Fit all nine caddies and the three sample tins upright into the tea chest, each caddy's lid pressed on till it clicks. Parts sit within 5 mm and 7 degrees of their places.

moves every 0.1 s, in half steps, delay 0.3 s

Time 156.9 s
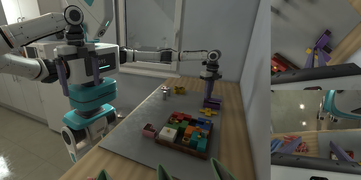C523 R446560398500600501564499577128e386518361 L613611483499600500594501534013e552553525

hold
L502506507
L506514515
L512516524500498500500
L515516529
L512516527
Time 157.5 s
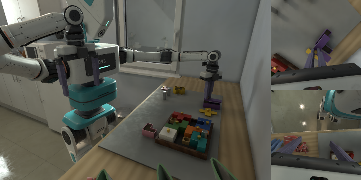C523 R446560398500600501564499577128e386518360 L613612484499600500594501534013e552553526

L508516519
L504516508
L502518501
L500516500
L500514500
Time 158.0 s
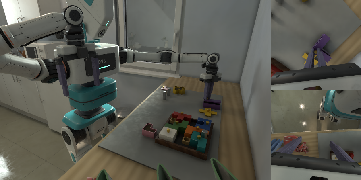C523 R446560398500600501564499577128e386518360 L616617490499600500594501535013e551555528

L500512500
L500512500
L500516500
L500520500500500500500
L500522500
